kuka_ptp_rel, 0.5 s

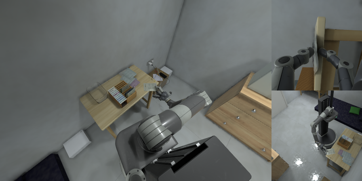R joints 87 96 19 82 61 82 -20, 497 -405 0, 100 9 -3, -3 0 -100, 9, tips 0 -18 175, 30 124 158, 0 15 178, -30 125 157. Torso joints 773. Base. Head -28 55. Camera 4 122 932, 51 -27 -82, -47 -88 0

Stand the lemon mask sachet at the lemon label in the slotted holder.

GRIP(0.2)
SET_thumb({thumb_x 0.0, thumb_y 5.3, thumb_z 0.0})
SET_middle({middle_x 0.0, middle_y -6.6, middle_z 0.1})
